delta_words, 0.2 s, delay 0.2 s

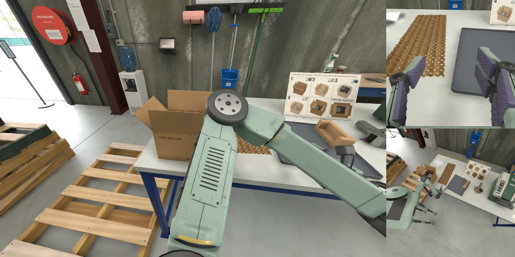R 385 325 334, 8 24 97, 100 0 -8, 72. Base. Head -12 35. Camera 456, 0 57 82, 100 0 0

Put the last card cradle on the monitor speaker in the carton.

R right 1 tipaway 0 B500443475 E500500
